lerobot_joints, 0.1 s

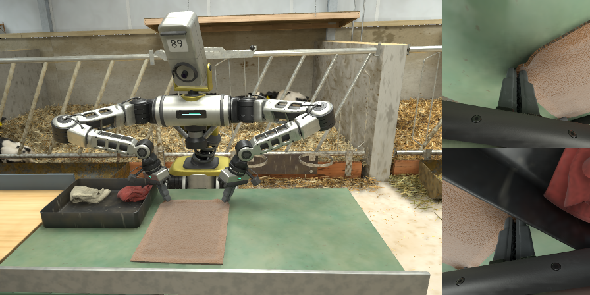R joints 88 47 -112 139 -107 58 -44, 247 -86 836, -6 30 -95, -68 -71 -18, 3. L joints 98 60 -125 140 -99 50 -58, 246 138 837, -9 -34 -93, 71 -69 18, 2. Torso joints 374. Base. Camera 1371 238 1406, -95 -9 -31, -9 100 -3
{"right_j1.pos": 88.0, "right_j2.pos": 47.1, "right_j3.pos": -112.4, "right_j4.pos": 139.3, "right_j5.pos": -106.9, "right_j6.pos": 57.8, "right_j7.pos": -43.5, "right_grip.pos": 2, "left_j1.pos": 98.3, "left_j2.pos": 60.0, "left_j3.pos": -125.0, "left_j4.pos": 140.4, "left_j5.pos": -99.3, "left_j6.pos": 50.4, "left_j7.pos": -58.4, "left_grip.pos": 2, "t1.pos": 373.6, "forward.pos": 0.0, "left.pos": 0.0, "turn_left.pos": 0.0}

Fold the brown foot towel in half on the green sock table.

{"right_j1.pos": 87.2, "right_j2.pos": 48.1, "right_j3.pos": -112.6, "right_j4.pos": 140.0, "right_j5.pos": -109.3, "right_j6.pos": 56.7, "right_j7.pos": -42.8, "right_grip.pos": 0, "left_j1.pos": 97.8, "left_j2.pos": 61.0, "left_j3.pos": -125.3, "left_j4.pos": 140.9, "left_j5.pos": -101.5, "left_j6.pos": 49.3, "left_j7.pos": -57.9, "left_grip.pos": 0, "t1.pos": 373.3, "forward.pos": 0.0, "left.pos": 0.1, "turn_left.pos": 0.0}
